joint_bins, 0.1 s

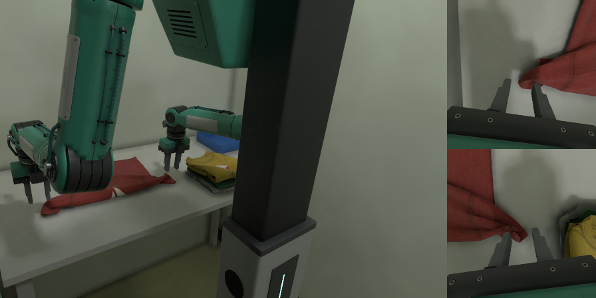R joints -1 -6 -17 84 -4 -79 11, 453 -82 60, 8 5 -100, 10 -99 -4, 34. L joints -3 12 4 86 13 -78 -7, 458 366 63, 10 0 -100, -5 -100 0, 35. Torso joints 940. Base. Camera -491 470 603, 70 -60 -38, -62 -78 9

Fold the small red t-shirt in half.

130 129 127 129 129 123 124 79 130 130 126 130 130 123 124 80 128 128 128 128
